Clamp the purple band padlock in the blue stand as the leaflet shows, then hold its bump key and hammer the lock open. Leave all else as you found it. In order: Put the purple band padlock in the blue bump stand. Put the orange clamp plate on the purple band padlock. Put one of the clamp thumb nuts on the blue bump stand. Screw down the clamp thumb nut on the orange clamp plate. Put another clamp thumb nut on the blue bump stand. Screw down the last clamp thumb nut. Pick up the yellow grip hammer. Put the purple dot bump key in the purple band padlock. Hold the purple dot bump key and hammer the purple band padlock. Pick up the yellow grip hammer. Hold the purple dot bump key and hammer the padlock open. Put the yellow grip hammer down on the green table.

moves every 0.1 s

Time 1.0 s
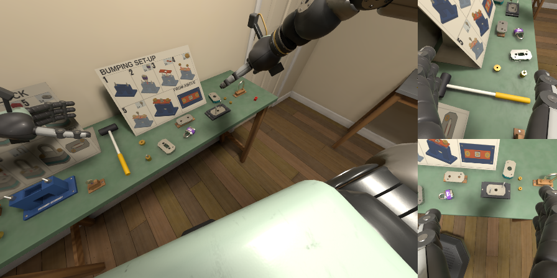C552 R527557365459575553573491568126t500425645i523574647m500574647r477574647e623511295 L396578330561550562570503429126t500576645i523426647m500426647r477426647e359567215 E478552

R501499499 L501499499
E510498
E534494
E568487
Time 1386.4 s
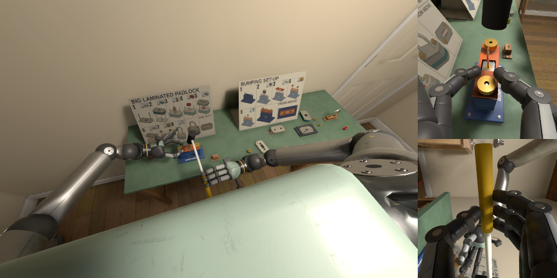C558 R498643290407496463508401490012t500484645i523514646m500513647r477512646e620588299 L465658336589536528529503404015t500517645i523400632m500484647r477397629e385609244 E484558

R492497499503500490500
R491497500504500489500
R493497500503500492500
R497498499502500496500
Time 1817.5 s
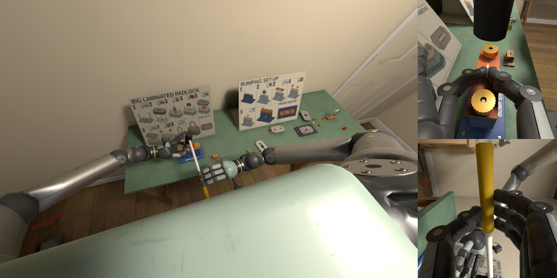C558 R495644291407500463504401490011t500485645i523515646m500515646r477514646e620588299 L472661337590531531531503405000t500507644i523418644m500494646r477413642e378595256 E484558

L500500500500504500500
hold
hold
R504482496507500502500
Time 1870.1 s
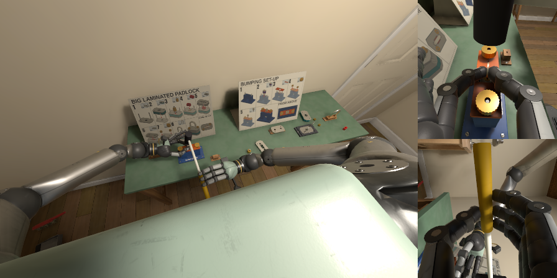C558 R495644290407494463509401493011t500483645i523514646m500513646r477512646e619592296 L472661337592531524524503403000t500509645i523416642m500494646r477416642e379594259 E484558

Li500498499r500498499
hold
L500499499501501500500
L500500500501506500500
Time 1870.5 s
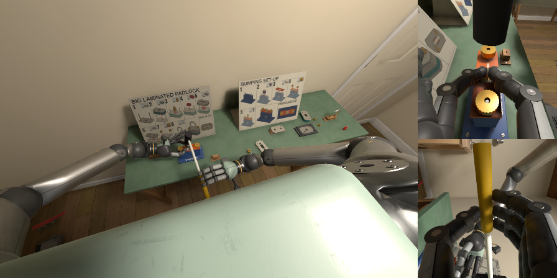C558 R495644291407494463509401493011t500483645i523513646m500513646r477512646e620592296 L472661337592531522522504403000t500509645i523414641m500493646r477414641e379594259 E484558

L500500501500510500500
L500499501499508500500
hold
hold
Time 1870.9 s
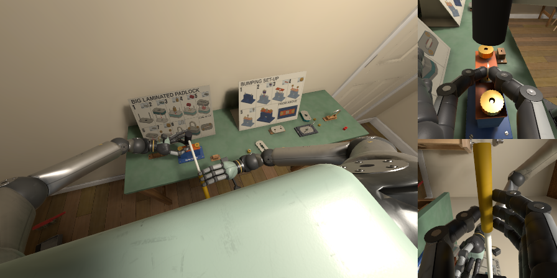C558 R495644290407494463510401493011t500483645i523514646m500513646r477512646e619592296 L472661337594531514513503401000t500509645i523414641m500494646r477414641e382592265 E484558

hold
R503479494508501502500
R504458491514503503500
R490450490517503504500
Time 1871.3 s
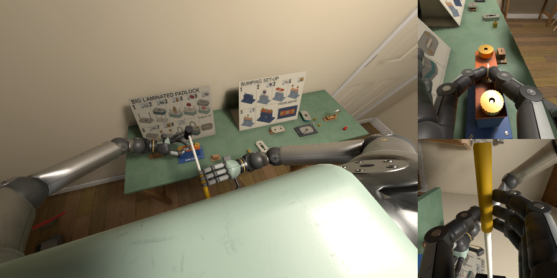C558 R496632288406496465512403480011t500483645i523514646m500513646r477512646e624586294 L472661338594531514513503401000t500509645i523414641m500494646r477414641e382592265 E484558

R476456490515502504500
R480480494507501503500
R495512499496500499500m500488495r500490495e493508505
R511549506484498495500
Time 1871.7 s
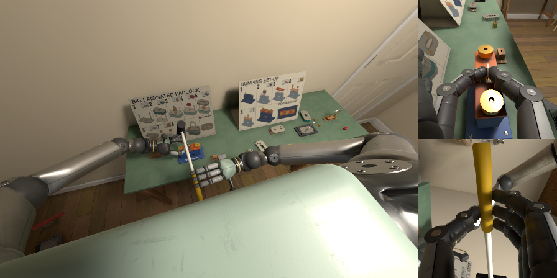C558 R491629287406496466512403477011t500483645i523513646m500513646r477512646e624586296 L472661338594531514514503401000t500509645i523414641m500493646r477414641e382592265 E484558

R521578513475496492500 L500499499m500507497
R525591514471495490500
R521547509485498494500
R516474500508502502500i500492496r500486494
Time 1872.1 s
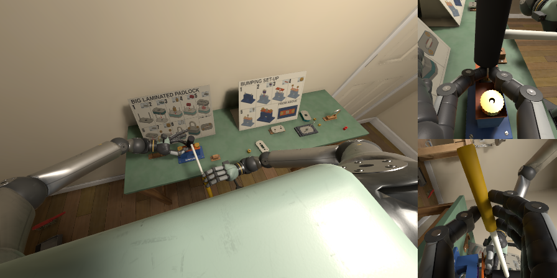C558 R500654292407494463504400504012t500483645i523510645m500513646r477516647e616597296 L472661337594531514514503401000t500509645i523414641m500493646r477414641e381592264 E484558

R513422493525504508500i500496498r500482493
R504431491522503507500i500490496r500489495
R485492496503500500500i500487495r500492497
R475533501489498497500e474534512
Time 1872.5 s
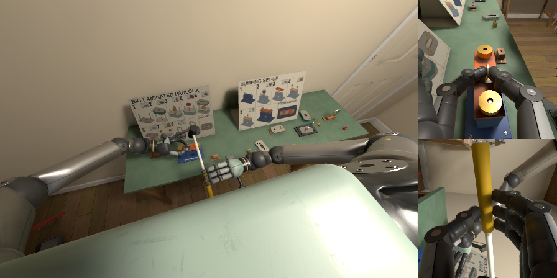C558 R498639291407496465509401487012t500483645i523513646m500513646r477512645e625584295 L472661338594531514514503401000t500509645i523414641m500493646r477414641e381592266 E484558

R482528501491498498500
hold
hold
Lt500494498i500499499m500506498
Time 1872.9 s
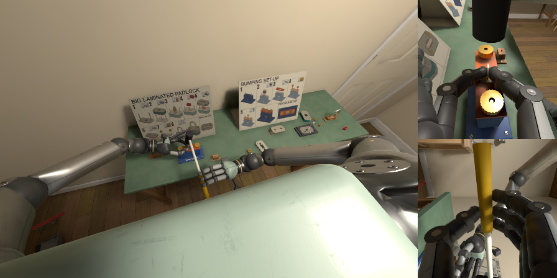C558 R495643290407495464508401492012t500483645i523513646m500513646r477512646e620591296 L472661338594531514514503401000t500509645i523414641m500494646r477414641e382592265 E484558

hold
R500498500
R503483498506501501500
R506464494513501502500
